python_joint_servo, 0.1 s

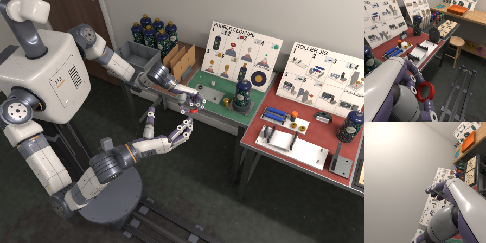R joints 45 27 -3 103 -101 57 -106, 614 -157 1392, 8 99 13, 100 -7 -5, 96, tips 15 -12 123, 21 106 124, 4 106 125, -13 107 122, -28 104 102. L joints 27 15 -22 118 8 -86 78, 599 111 1099, 38 -55 -75, -82 -57 0, 20, tips 17 -23 107, 17 -70 107, 6 -45 64, -10 -42 57, -21 -41 52. Torso joints 809. Base. Camera 841 -631 2012, -24 58 -78, 95 30 -6
right.servo_j([0.780, 0.476, -0.056, 1.799, -1.759, 0.996, -1.846])
right.gripper.move(0.096)
right.move_thumb(0.015, -0.012, 0.123)
right.move_index(0.021, 0.106, 0.124)
right.move_middle(0.004, 0.106, 0.125)
right.move_ring(-0.013, 0.107, 0.122)
right.move_little(-0.028, 0.104, 0.102)
left.servo_j([0.471, 0.261, -0.382, 2.057, 0.135, -1.500, 1.360])
left.gripper.move(0.020)
left.move_thumb(0.017, -0.023, 0.107)
left.move_index(0.017, -0.070, 0.107)
left.move_middle(0.006, -0.045, 0.064)
left.move_ring(-0.010, -0.042, 0.057)
left.move_little(-0.021, -0.041, 0.052)
torso.move(0.809)
base.move(0.000, 0.000, 0.000)

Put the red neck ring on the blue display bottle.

right.servo_j([0.783, 0.475, -0.057, 1.795, -1.758, 0.995, -1.848])
left.servo_j([0.473, 0.260, -0.382, 2.053, 0.135, -1.499, 1.359])
left.gripper.move(0.005)
left.move_thumb(0.017, -0.026, 0.106)
left.move_index(0.018, -0.065, 0.107)
base.move(0.001, -0.001, 0.003)
